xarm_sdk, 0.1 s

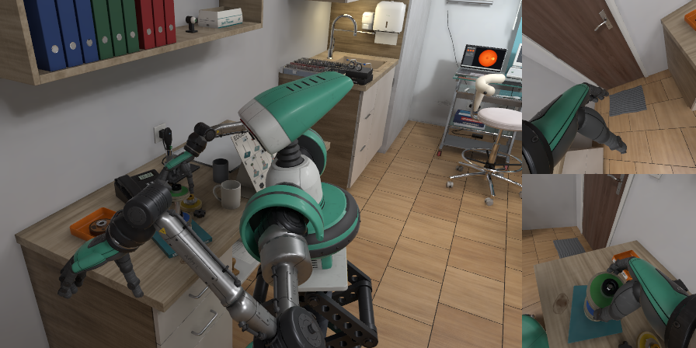R 456 -174 198, -11 33 -94, 94 35 1, 82, tips 15 -1 125, 24 95 126, 6 97 125, -10 43 56, -22 42 51. L 354 480 373, 0 0 -100, -100 0 0, 96, tips 15 12 123, 21 -106 124, 4 -106 125, -13 -107 122, -28 -104 102. Base. Camera 4 1020 914, 12 -88 -46, -99 -15 3
right.set_servo_cartesian([455.6, -173.8, 198.1, 179.3, -20.3, 110.5])
right.set_gripper_position(723)
right.move_thumb(15.5, -0.9, 124.5)
right.move_index(23.6, 94.9, 125.6)
right.move_middle(6.3, 96.5, 125.2)
right.move_ring(-10.2, 42.7, 56.1)
right.move_little(-21.8, 41.7, 51.2)
left.set_servo_cartesian([354.1, 479.6, 373.0, 180.0, 0.0, -90.0])
left.set_gripper_position(850)
left.move_thumb(15.0, 12.0, 123.1)
left.move_index(21.1, -105.7, 124.2)
left.move_middle(4.0, -106.2, 125.3)
left.move_ring(-12.6, -106.9, 121.5)
left.move_little(-28.2, -104.4, 102.2)
base.move(0.0, 0.0, 0.0)

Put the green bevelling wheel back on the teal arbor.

right.set_servo_cartesian([455.2, -174.1, 176.1, 179.3, -20.2, 110.5])
right.set_gripper_position(592)
right.move_thumb(16.9, 23.9, 124.5)
right.move_index(22.6, 81.6, 126.6)
right.move_middle(6.3, 83.2, 124.4)
right.move_ring(-10.3, 43.0, 55.7)
right.move_little(-21.4, 41.7, 51.3)
left.set_servo_cartesian([353.8, 479.5, 373.0, 180.0, 0.0, -90.0])
